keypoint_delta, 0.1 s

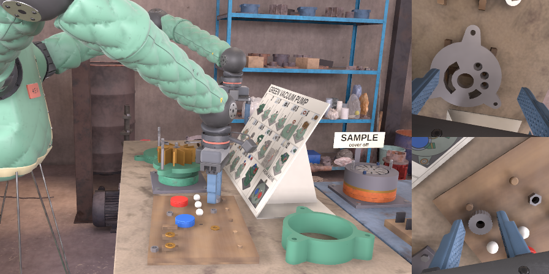R 32 358 968, 0 100 0, -24 0 -97, 43. L 94 267 1460, 0 100 0, 99 0 12, 102. Camera 389, 1 22 98, 100 -3 0

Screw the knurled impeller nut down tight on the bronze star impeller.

R500501500496500481505500518 L500500500
